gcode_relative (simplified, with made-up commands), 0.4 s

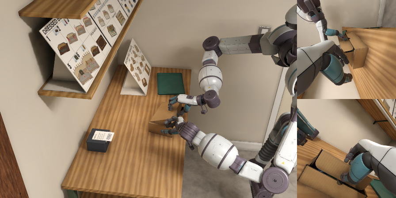R 627 -104 959, 48 -18 -86, 81 -28 52, 40, tips 21 28 153, 30 88 154, 6 89 154. L 682 83 974, 77 -36 -52, 40 92 -4, 36, tips 22 -29 153, 30 -86 154, 6 -86 154. Base. Camera 699 1495 2149, 5 -82 -57, -100 -5 0

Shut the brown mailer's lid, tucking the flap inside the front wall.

T1 G91 G1 X-5.9 Y2.5 Z-1.1 A5.1 B14.3 C0.4 S36.6
